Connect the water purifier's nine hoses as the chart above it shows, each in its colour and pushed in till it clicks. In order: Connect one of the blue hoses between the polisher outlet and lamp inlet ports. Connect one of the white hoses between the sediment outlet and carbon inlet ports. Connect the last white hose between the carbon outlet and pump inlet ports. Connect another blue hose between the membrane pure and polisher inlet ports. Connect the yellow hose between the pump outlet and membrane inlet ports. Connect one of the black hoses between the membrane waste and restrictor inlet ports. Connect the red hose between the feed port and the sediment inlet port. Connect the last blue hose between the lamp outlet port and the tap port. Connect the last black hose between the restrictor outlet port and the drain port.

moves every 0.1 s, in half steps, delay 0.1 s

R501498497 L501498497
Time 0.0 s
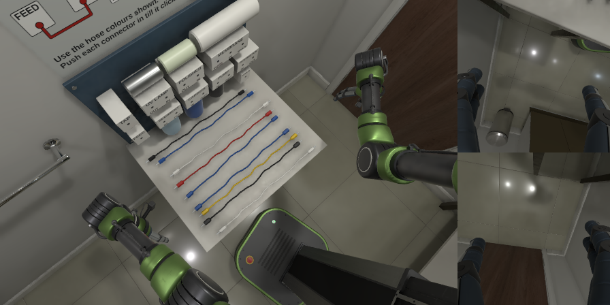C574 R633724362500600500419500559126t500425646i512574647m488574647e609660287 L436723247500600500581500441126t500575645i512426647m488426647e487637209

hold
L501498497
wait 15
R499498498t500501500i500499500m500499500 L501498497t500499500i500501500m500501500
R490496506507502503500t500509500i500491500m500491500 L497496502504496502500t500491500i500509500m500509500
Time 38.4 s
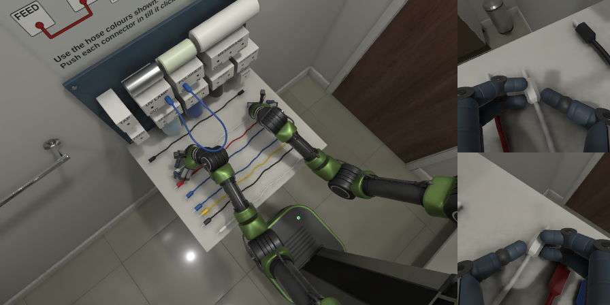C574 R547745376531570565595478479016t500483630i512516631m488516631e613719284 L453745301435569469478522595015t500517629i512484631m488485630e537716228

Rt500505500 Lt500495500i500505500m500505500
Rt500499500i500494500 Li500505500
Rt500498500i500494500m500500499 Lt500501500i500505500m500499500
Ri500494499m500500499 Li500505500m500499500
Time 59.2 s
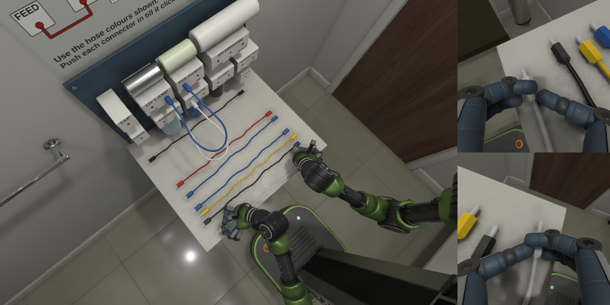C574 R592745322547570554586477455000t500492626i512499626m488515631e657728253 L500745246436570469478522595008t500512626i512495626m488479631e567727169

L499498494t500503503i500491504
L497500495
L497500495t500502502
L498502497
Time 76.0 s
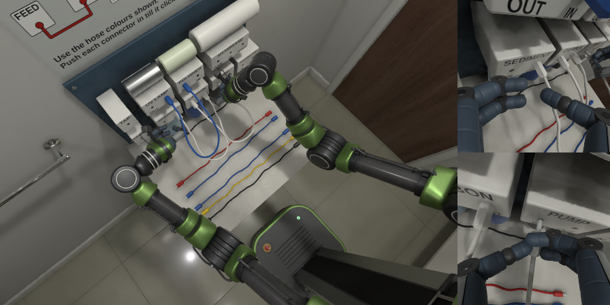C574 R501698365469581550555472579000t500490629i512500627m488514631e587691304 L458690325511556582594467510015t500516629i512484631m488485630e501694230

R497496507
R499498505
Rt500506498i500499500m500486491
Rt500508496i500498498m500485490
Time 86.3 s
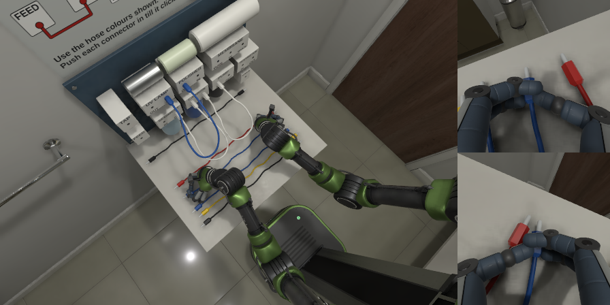C574 R556746359544570557589478459000t500492625i512497626m488514630e618723275 L467745278438570464471523593000t500507625i512501626m488485630e548726210

Rm500484492
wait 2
R501494497 L502496499
R500484496501498502500 L504486500t500489495i500505497m500519489
R500468496500498504500 L504472500503502501500
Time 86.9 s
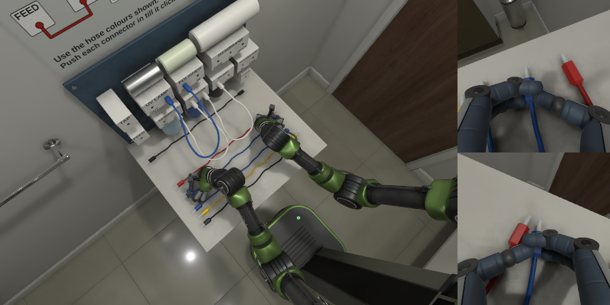C574 R556745359544570557588478459000t500492625i512496626m488514630e618723275 L467745278438570464471523593000t500507625i512501626m488485630e548726210

R500454493502496508500t500510495i500496498m500486493 L504456500505504501500t500492497i500503498m500517490
R502438492504492514500t500506498i500498500m500489495 L504444500507508500500t500496499i500501500m500515491
R502426492505488520500t500504500i500500501m500492496 L504434500509510499500t500499501i500499501m500513492
R504416491506486525500t500504499 L502426499511514498500
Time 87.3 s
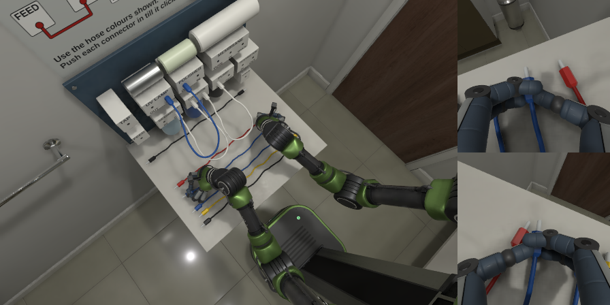C574 R556740358540571558590481461000t500492625i512497626m488514631e619724274 L468740278437570466472521594000t500507627i512501626m488485631e548726210

R504408491506484529500t500505497m500491495 L502420499512516497500t500497499
R505402490506482534500 L501414497514518496500
R503398489507480538500 L501406497515520498500t500494498i500501500m500512493
R497402488505478539500 L500398496515522498500
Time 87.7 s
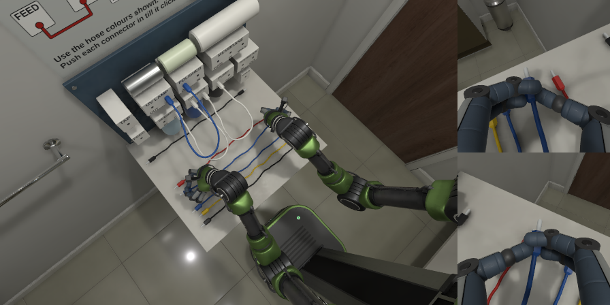C574 R555722356520574564595500470000t500491626i512498628m488514631e623725273 L468725279436574479483513598000t500510629i512500628m488485631e547725210

R488408488505476539500 L499388494516526500500
R479418489506474536500t500507496i500496498m500490495 L499380494516528500500
R472426491507472535500i500497498 L499376494514530501500
R463438492508468533500t500506498i500498499m500491496 L500372496513532502500t500494497i500502499m500513492
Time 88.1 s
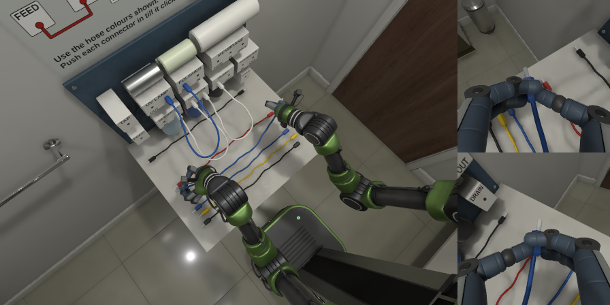C574 R553706354492574567596524485000t500491626i512498628m488514631e625725274 L468706279434575496498503600000t500510629i512500628m488485631e542723213

R457446495507468531500 L499370498511532503500
R453456500505466532500t500507496i500497498m500489494 L504376511511534503500t500492496i500503498m500515491
R455462506505466532500m500490494 L509386530508536502500t500490494i500504497m500516490
R457468514502466531500t500506496i500497498 L516400553504536502500t500491494
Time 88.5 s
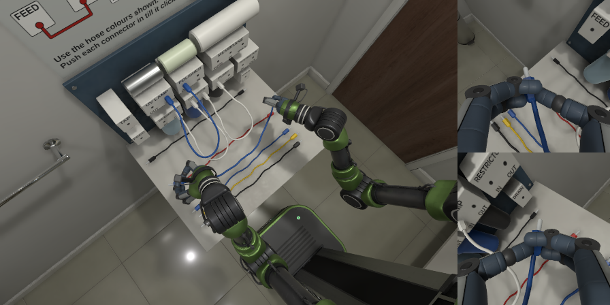C574 R544695354465567566590543505000t500492627i512498628m488514632e626725276 L468683279434574516519496598000t500509629i512500628m488485631e530717221

R461472521502466531500t500508495i500496497m500488493 L521414574499536503500t500495498i500500499m500513492
R465476528501466529500t500509494i500494497m500487493 L529430595498536504500t500496499
R471482534500466531500t500511492i500493495m500485491 L533442609498536504500
R475486536499468529500t500508495i500496497m500488493 L537454616495534503500
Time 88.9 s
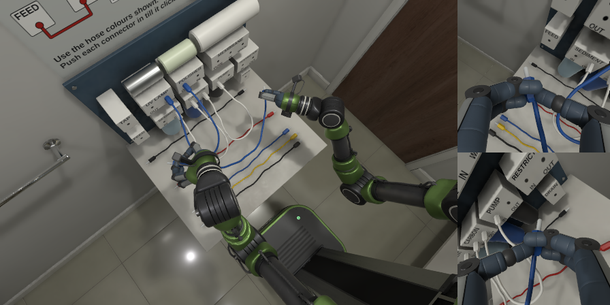C574 R537691356443558558579557521000t500492626i512498628m488514632e627724280 L470668290438572529538495592000t500509629i512501627m488485631e520706233

R478488537498470527500t500506497i500497499m500489495 L537464620493534504500t500494497i500502499m500514491
R478488537497472525500t500505498i500498500m500490495 L538472622494532506500t500492495i500503498m500515490
R476486533496470524500i500498499 L538478622494532506500t500490494i500504497m500516489
R471482529494468525500t500506497 L540484621491534505500t500489493i500505497m500517489
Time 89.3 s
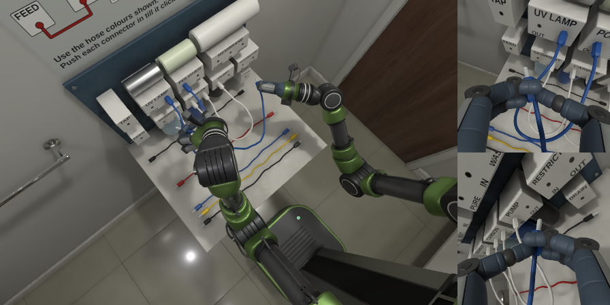C574 R531688364422546542561571536000t500492627i512498628m488514632e626722287 L477660314444572540559501581000t500509629i512500627m488485631e520696246

R465476523493468527500 L542490617490536506500t500487492i500506496m500519488
R459468513491466528500 L542500605489536504500t500486491i500507495m500520486
R451460499490466530500 L542512589486536504500
R438448479489466528500 L539526565482534501500i500507495m500521486
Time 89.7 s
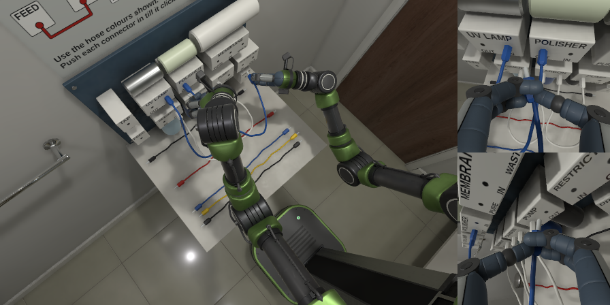C574 R524684368409533524541581543000t500492627i512498628m488514632e623718296 L484658336451574546574508566000t500508628i512502627m488485631e523687256

R429442463488466526500 L533538543479532501500
R428444466489470521500 L521540532481528500500t500491495i500504497m500519487
R433452477491476517500 L508536528484524500500t500494498i500502499m500516490
R448468494495486510500 L497522525t500497500i500499500m500514491
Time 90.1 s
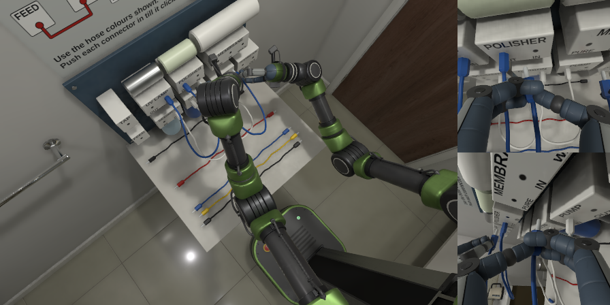C574 R512674364402519502518589543000t500492627i512498628m488514632e615711303 L491664347459579546586516549000t500508628i512502627m488485631e524681260

R464482506497492507500 L490512522496508500500t500497500
R484490508 L491504512
hold
hold
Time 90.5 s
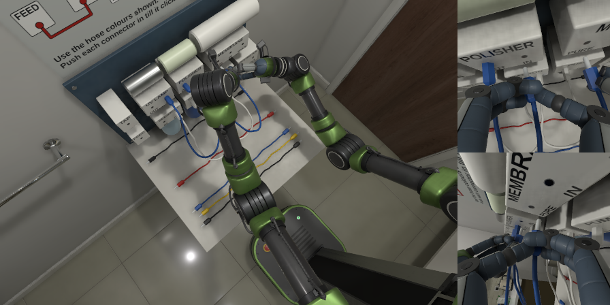C574 R504670364401514494510591541000t500492627i512498628m488514632e610706308 L489668351463581545589518542000t500509630i512501628m488486631e523678262

R500498496
L501498497
hold
hold
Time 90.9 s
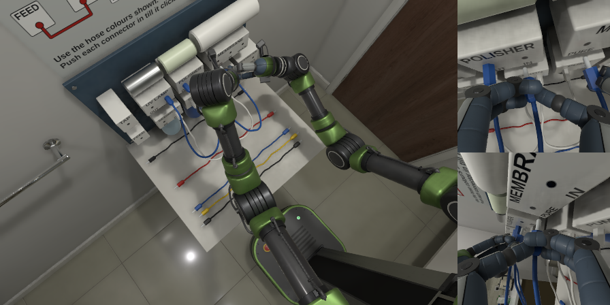C574 R504670364401514494510591541000t500492627i512498628m488514632e610706308 L489667351463581545589518542000t500510630i512500628m488486631e523678262

hold
R499498498
hold
hold
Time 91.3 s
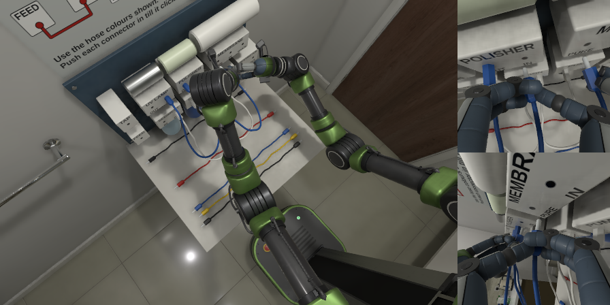C574 R504670364401514494510591541000t500492627i512498628m488514632e610706308 L489667351463581545589518542000t500510630i512500628m488486630e523678262

Lt500494497i500501499m500513492
hold
hold
hold
hold
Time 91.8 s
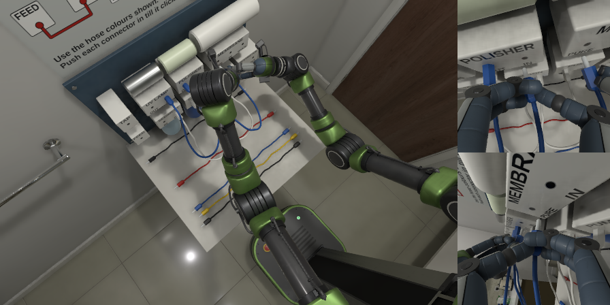C574 R504670364401514494510591541000t500492627i512498628m488514632e609706308 L489667351463581545589518542000t500510630i512501628m488486630e523678262

R501492497498504497500 L499496498504508502500
R501484497495508496500 L499496498506516506500
R499478498494510494500 L499496498509520507500
R499478498495510496500 L497494499509518507500
R498484504 L495496503507512503500
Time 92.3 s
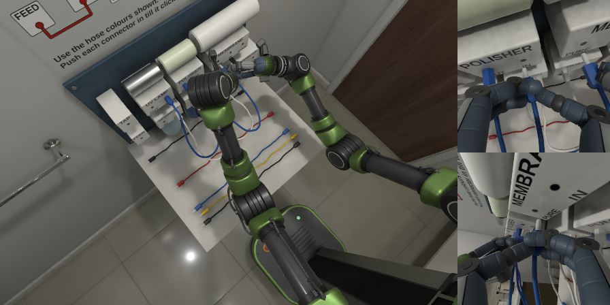C574 R504668364401516498514591539000t500492627i512498628m488514632e609706307 L489667352464579550592519535000t500510630i512501628m488486630e522679261

R494492506 L494498506
R493496509 L494498506
R494498506 L494498506
R496498505 L493498504
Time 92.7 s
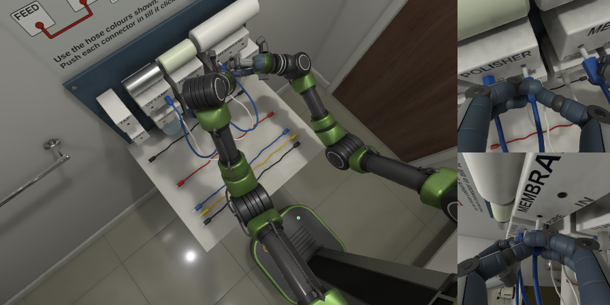C574 R503667365401517500516591537000t500492627i512498628m488514632e609706308 L488667353466577554593520531000t500510630i512501628m488486630e521678261

R495498503 L495498503
R495498503 L495498503
R495498503 L495498503
L497500502
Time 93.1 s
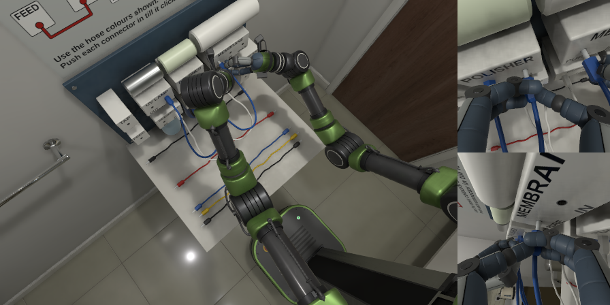C574 R502667367401517500516591537000t500492627i512498628m488514632e608705308 L487667354466577554593519531000t500510630i512501628m488486630e521677261

R498498501 Lt500492495i500503498m500514491
L498500501t500490494i500504498m500516491
Rt500507495i500496498m500489495 Lt500488493i500505497m500517490
Rt500509494i500495497m500488494 Lt500487492i500506496m500518489
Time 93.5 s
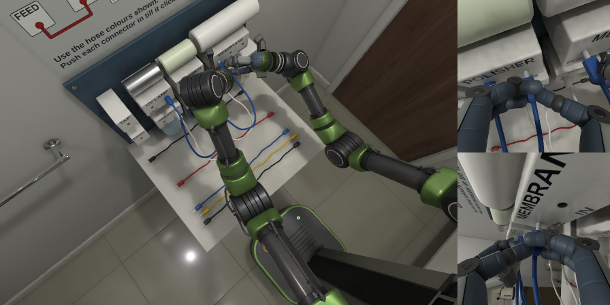C574 R501666367401517500516591537000t500492627i512498628m488514632e608704309 L487667354466577554593519531000t500509629i512501627m488486630e521677261

Rt500511493i500494496m500486493 Lt500486490i500507495m500520487
Rt500513491i500492495m500484492 Lt500485490
R497498502t500514489i500491493m500483490 L498500504i500507495m500521487
R493498504500502500500t500514490m500482489 L495500508
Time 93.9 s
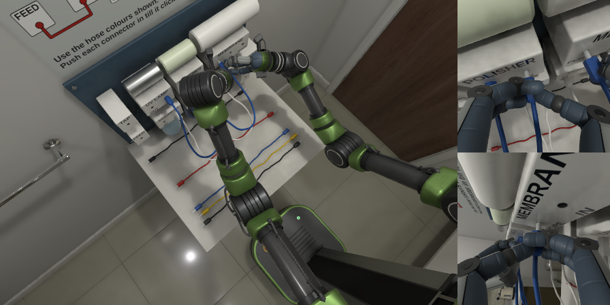C574 R501666367401517500516591537000t500493626i512497628m488515632e608704309 L486667354466577554593519531000t500508628i512503627m488485630e521677261

R491500508i500491494 L492502510
R490500511t500513491m500481489 L490502511
R488502512500502500500 L488504514
R487502513500502500500 L487504517
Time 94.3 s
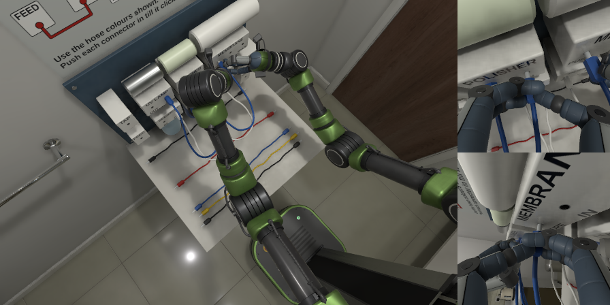C574 R501666367401517501516591537000t500493626i512496627m488515632e607703309 L486667355466577554593519531000t500508628i512503627m488485631e520676261

R488502512500504500500 L486502515
R488500514500506500500 L486500515t500484488m500518491
R485502518 L484500519
R484502519 L482502520
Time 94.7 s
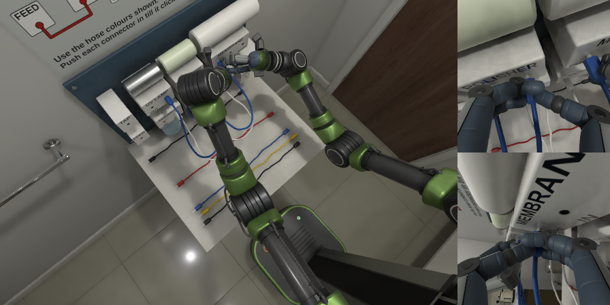C574 R500666368401517502516592537000t500493626i512495627m488515632e606703310 L485667356466577554593519531000t500508628i512503626m488486631e520675262

L482502520
hold
hold
hold
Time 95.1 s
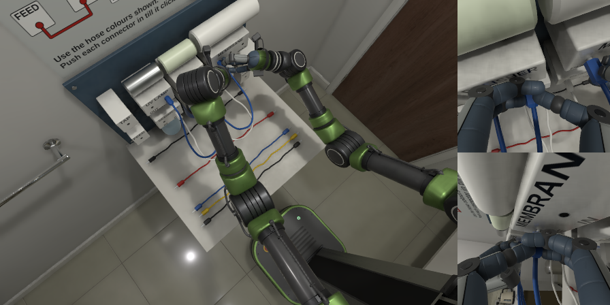C574 R499666369401517503517592536000t500493625i512495627m488515632e606702310 L485667357466577554593519531000t500507627i512503626m488485632e520674262

hold
hold
hold
L494500506t500492495i500503498m500510495
L500500500500500500500t500499500i500501500m500501500
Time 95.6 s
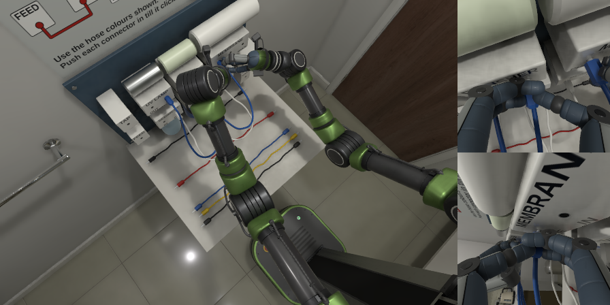C574 R499666369401517503517592536000t500493625i512495627m488515632e606702310 L485667357466577554593519531000t500507627i512503626m488485632e519674262

L502500496501498502500t500502500i500499500m500499500
R492500510 L504502495505494504500t500503500i500497500m500497500
R492500510503504501500 L507504489511490507500t500504500i500496500m500496500
L510504485515488510500t500505500i500489501m500495499
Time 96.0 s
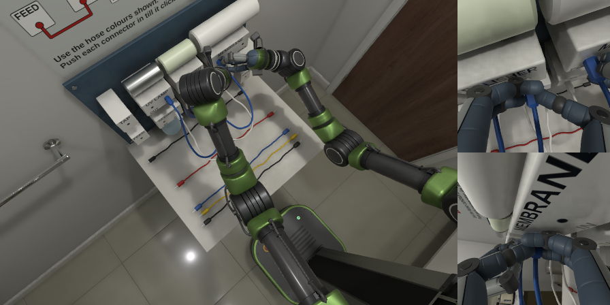C574 R499667370401517503517592536000t500493625i512495627m488515632e606702310 L485667356463575554592520534001t500510627i512502626m488483632e520676262

L508506486516488511500t500505501i500486503m500498499
L507506489514488512500t500504502i500487503m500502499
L505504492511490510500i500491503m500504500
L503502493509494507500i500495502m500504499
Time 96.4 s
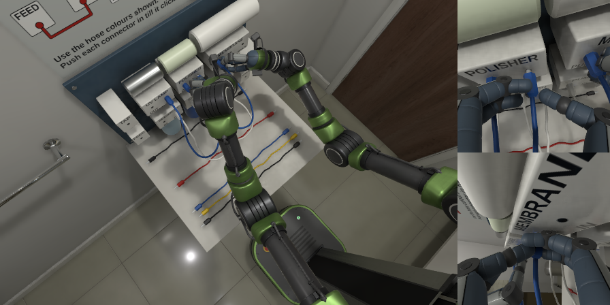C574 R499667370401517504517591537000t500493625i512495627m488515632e606702310 L486668354454567558587523543014t500515628i512488629m488481631e524684258

Lt500501501i500496502
Li500498501
L499502498m500501500
Lt500496500i500504500m500504500
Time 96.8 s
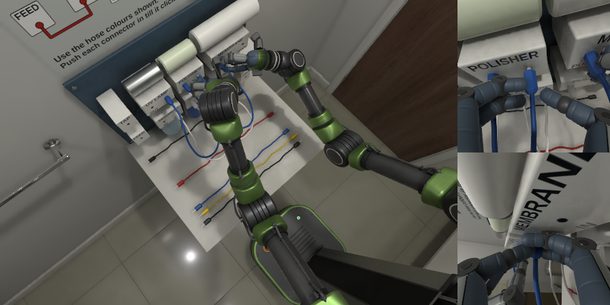C574 R499667370401517504517591537000t500493625i512495627m488515632e606702310 L487668353452564559586523545015t500516630i512484631m488484630e526688257

Lt500495500i500505500m500505500
Lt500495500i500505500m500505500
Lt500495500i500499500m500505500
Lt500495500m500505500
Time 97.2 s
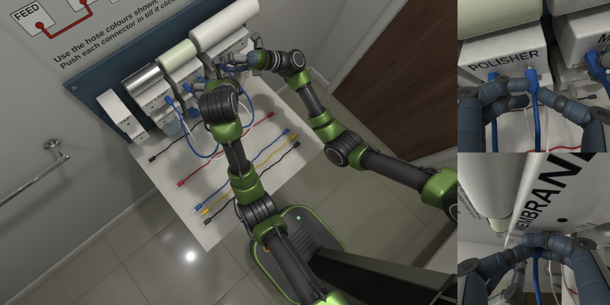C574 R499667370401517504517591537000t500493625i512495627m488515632e606702310 L487668353452564559586523545007t500512630i512487631m488489630e526688257

Lt500495499m500505500
L498500501t500494499m500505500
Lt500499499m500506499
Lt500495497i500504498m500503498
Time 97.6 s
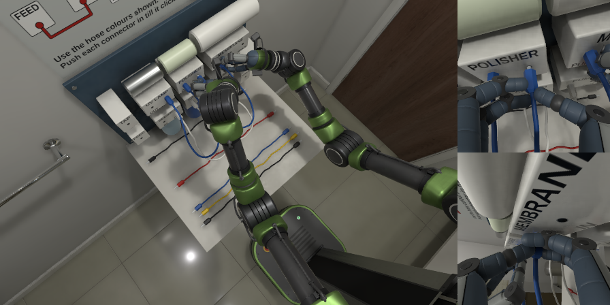C574 R499667370401517504517591537000t500493625i512495627m488515632e606702310 L487668353452564559586523545003t500509631i512485631m488491631e526688257

Lm500504497
Lm500503498
L496502505
L492502507
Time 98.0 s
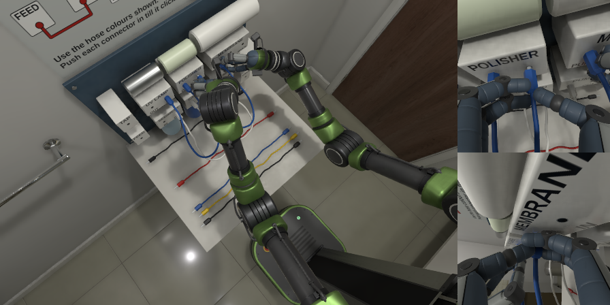C574 R499667370401517504517591537000t500493625i512495627m488515632e606702310 L487668353452564559586523545001t500508630i512488629m488491631e526688257

L490500511
L488500512
L487502513500498500500
L483504515
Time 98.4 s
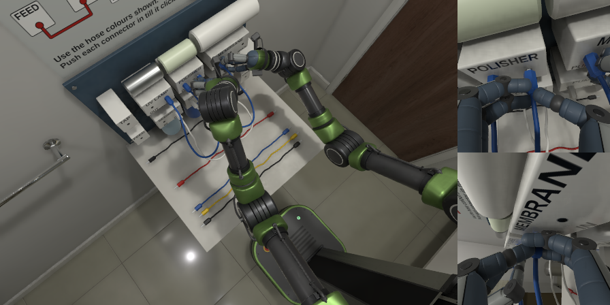C574 R499667370401517504517591537000t500493625i512495627m488515632e606702310 L487667354452565559586523545000t500508629i512489629m488492630e526687257

L483504518
R491500508500500500500 L481502519
L485502514
hold
